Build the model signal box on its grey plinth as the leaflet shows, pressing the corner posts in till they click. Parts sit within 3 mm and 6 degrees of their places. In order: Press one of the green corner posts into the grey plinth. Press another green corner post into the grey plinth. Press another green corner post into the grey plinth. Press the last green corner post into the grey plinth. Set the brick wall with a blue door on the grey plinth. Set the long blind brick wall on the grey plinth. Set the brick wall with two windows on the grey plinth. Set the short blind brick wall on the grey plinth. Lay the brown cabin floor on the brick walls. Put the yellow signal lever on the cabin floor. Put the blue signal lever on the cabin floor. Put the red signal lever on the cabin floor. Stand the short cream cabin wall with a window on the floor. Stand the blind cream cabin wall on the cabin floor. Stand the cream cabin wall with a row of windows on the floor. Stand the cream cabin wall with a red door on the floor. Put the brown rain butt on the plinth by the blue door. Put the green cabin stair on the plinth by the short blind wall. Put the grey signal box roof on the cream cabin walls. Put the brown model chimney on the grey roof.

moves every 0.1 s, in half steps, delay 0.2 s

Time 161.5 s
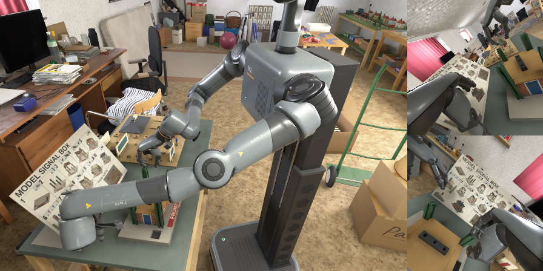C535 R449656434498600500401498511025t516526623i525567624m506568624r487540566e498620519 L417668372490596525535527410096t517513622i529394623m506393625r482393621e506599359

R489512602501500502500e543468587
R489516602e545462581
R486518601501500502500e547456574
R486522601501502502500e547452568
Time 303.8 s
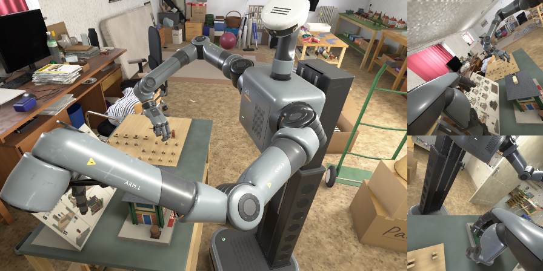C535 R455659484501600499555499416031t516523623i526570624m506570624r487540567e504576552 L429605350490596524535527410096t517513622i529394623m506393625r482393621e518601333

R505540600502538499500
R505542600502536499500
R505542600500534500500
R505542600500534500500
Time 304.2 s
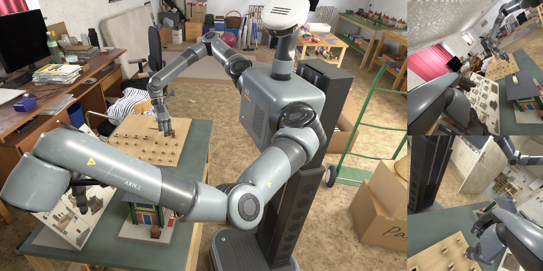C535 R456668506501600499529499404031t516523623i526570624m506570624r487540567e515573557 L429605350490596524535527410096t517513622i529394623m506393625r482393621e518601333

R505542600500534500500
R505544600500530500500
R505544594500528500500
R504538573500522500500
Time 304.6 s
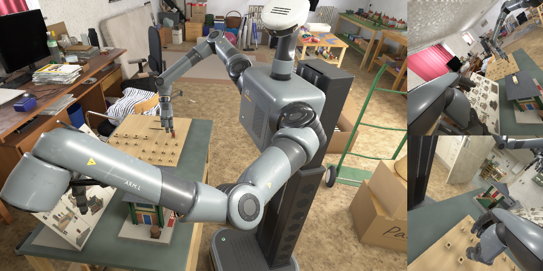C535 R458677528501600499503499400031t516523623i526570624m506570624r487540567e519573559 L429605350490596524535526410096t517513622i529394623m506393625r482393621e518601333

R504528550502514499500
R503514525503508501500
R500504506
hold
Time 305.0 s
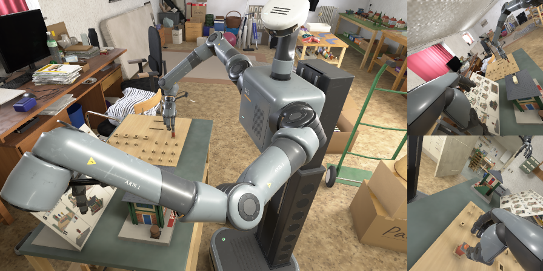C535 R458685543501600499488499401031t516523623i526570624m506570624r487540567e518575559 L429605350490596524535526410096t517513622i529394623m506393625r482393621e518601333

hold
R500500500
hold
R502510499
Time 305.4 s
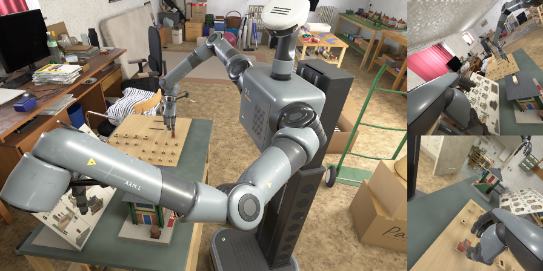C535 R458685543500600500488500401031t516523623i526570624m506570624r487540567e518575559 L429605350490596524535526410096t517513622i529394623m506393625r482393621e518601333

R503526497500498500500
R503536497
R504538499e479518495
R503528501
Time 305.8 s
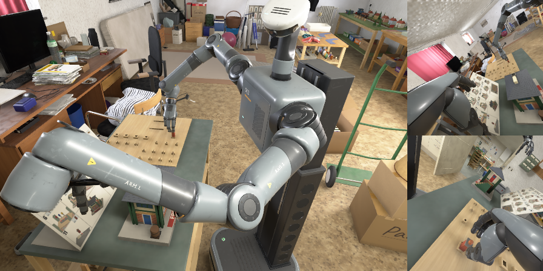C535 R459690543500600499489500401031t516523623i526570624m506570624r487540567e516578559 L429605350490596524535526410096t517513622i529394623m506393625r482393621e518601333

R500512500
hold
hold
Rt500505500i500496500m500496500
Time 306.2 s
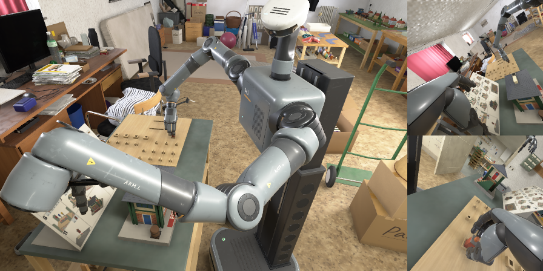C535 R459693543500600499489499401031t516523623i526570624m506570624r487540567e514580558 L429605350490596524535526410096t517513622i529394623m506393625r482393621e518601333

hold
Rt500505500i500496500m500496500
Rt500504500i500496500m500496500
Rt500504500i500496500m500496500
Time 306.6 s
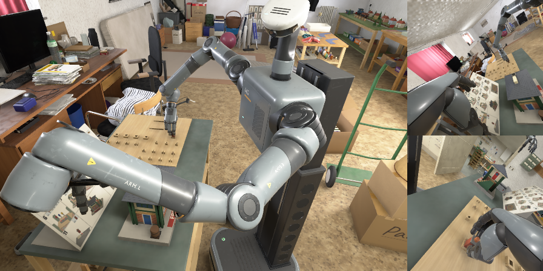C535 R459693543500600500489500401022t517528623i525567624m506566624r487540567e514580558 L429605350490596524535526410096t517513622i529394623m506393625r482393621e518601333

Rt500504500i500496500m500496500
Rt500504500i500496500m500496500
Rt500499500i500495500m500495500
Rt501504499i500499500m500499500
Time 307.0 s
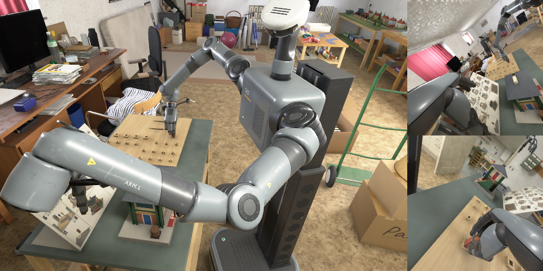C535 R459693543500600500489500401015t516531624i525562625m506562625r487540567e514580558 L429605350490596524535526410096t517513622i529394623m506393625r482393621e518601333

Rt502512496i500496498m500497498r500500498
Rt502520493i500494497m500494496r500500497
Rt502519493i499491497m500492496
R500494500t501517494r500500497
